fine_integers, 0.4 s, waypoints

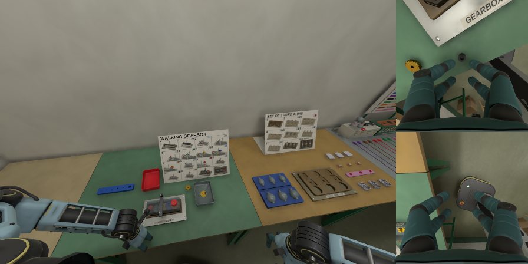R 261 -255 129, -1 0 -100, -95 -32 0, 41, tips 19 -29 131, 19 28 131, -19 28 131, -19 -29 131. L 209 288 36, -5 1 -100, -17 -99 0, 23, tips 19 20 131, 19 -20 131, -19 -20 130, -19 20 131. Base. Camera 135 17 780, 74 15 -65, 20 -98 0
26129,-25492,12863,25500,-18308,-77,4118,1876,-2899,13128,1857,2838,13081,-1857,2842,13117,-1857,-2911,13056,20893,28751,3647,-31253,2717,812,2342,1870,1990,13086,1857,-1972,13090,-1857,-1974,13041,-1857,1986,13061,0,0,0

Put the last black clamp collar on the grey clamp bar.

26182,-25479,12850,25516,-18424,-59,4230,1877,-2917,13129,1857,2907,13081,-1857,2914,13117,-1857,-2873,13073,20941,28794,1406,-31277,2791,779,2349,1870,1914,13076,1857,-1981,13085,-1857,-1983,13036,-1857,1955,13055,-11,-43,-1
